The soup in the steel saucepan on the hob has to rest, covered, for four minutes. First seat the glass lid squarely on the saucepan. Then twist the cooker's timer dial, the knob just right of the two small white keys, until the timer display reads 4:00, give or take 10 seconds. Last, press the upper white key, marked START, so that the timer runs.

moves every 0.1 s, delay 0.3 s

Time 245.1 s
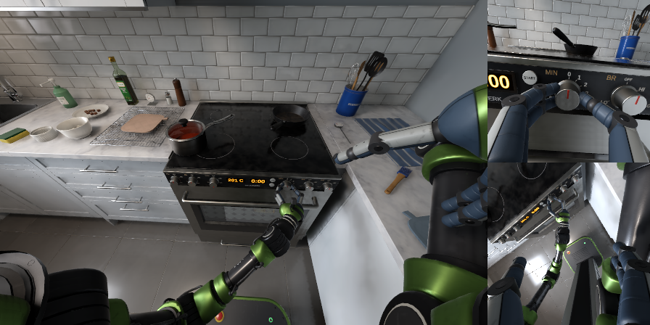C545 R553543283494596527584520450126t500425646i512574647m488574647e609548312 L548641354506500600600500494026t500522644i512479645m488478646e458659251

L498499499502501550500
L499499499502501553500
L499499498502500553500
L499498498503500553500
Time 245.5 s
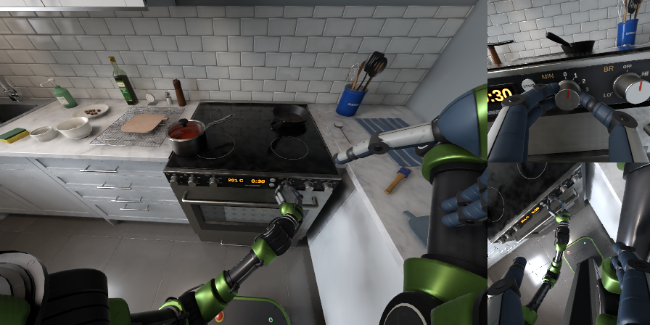C545 R553543283494596527584520450126t500425646i512574647m488574647e609548313 L548641355505499600597522495026t500522644i512479645m488478646e459658252

L499498499503500553500
L498498499503500553500
L499498499502500553500
L499497499502500552500
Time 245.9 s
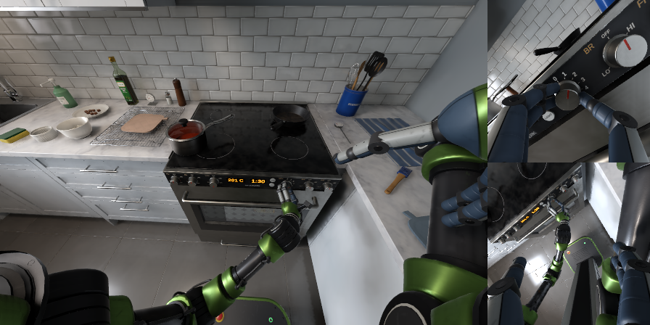C545 R553543283494596527584519450126t500425646i512574647m488574647e609548312 L548641354506500600563578497026t500522644i512479645m488478646e465657255

L499497499502499552500
L499497498503499551500
L499497498503499544500
L500497498502500534500
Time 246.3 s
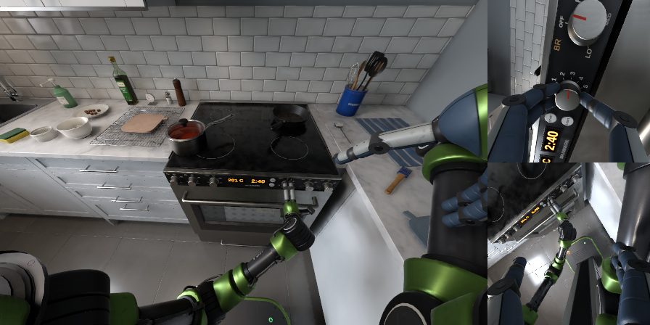C545 R553543283494596527584519450126t500425646i512574647m488574647e609548312 L548641354507500600507600500026t500522644i512479645m488478646e473654258

L500497498501500521500
hold
hold
hold
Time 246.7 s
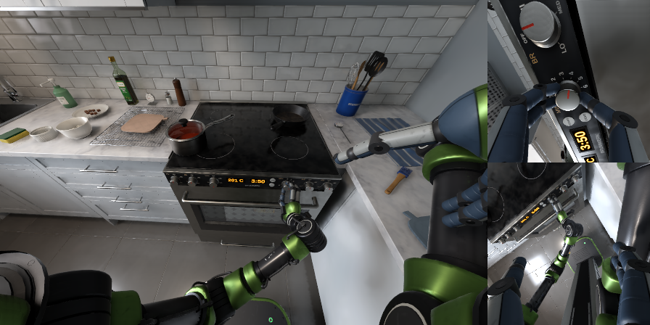C545 R553543283494596527584519450126t500425646i512574647m488574647e609548312 L547641354506500600456590503026t500522644i512479645m488479645e479652260

hold
Lt500487496i500509497m500510497
L500497497t500499500i500500501m500501500
Lt500501500i500498500m500498500
